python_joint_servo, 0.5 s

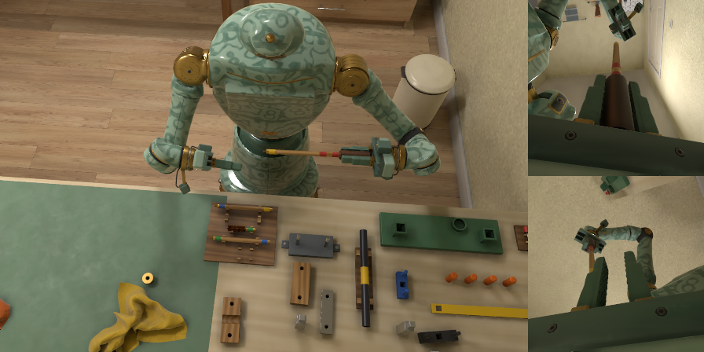R joints 50 15 -1 126 -120 113 55, 450 -76 204, -2 97 -23, -42 -21 -88, 21. L joints 37 47 14 122 -70 90 -85, 422 218 259, 1 -100 0, 94 1 33, 25. Torso joints 163. Base. Camera 1042 39 1295, -46 -3 -89, -7 100 0
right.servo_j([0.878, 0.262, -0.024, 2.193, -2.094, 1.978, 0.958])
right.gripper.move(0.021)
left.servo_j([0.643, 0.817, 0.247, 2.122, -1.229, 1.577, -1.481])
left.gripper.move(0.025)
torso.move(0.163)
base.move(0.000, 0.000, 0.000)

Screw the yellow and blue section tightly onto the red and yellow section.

right.servo_j([0.966, 0.493, -0.293, 2.088, -2.069, 1.852, -0.048])
left.servo_j([0.539, 0.990, 0.265, 2.059, -1.037, 1.535, -0.604])
left.gripper.move(0.000)
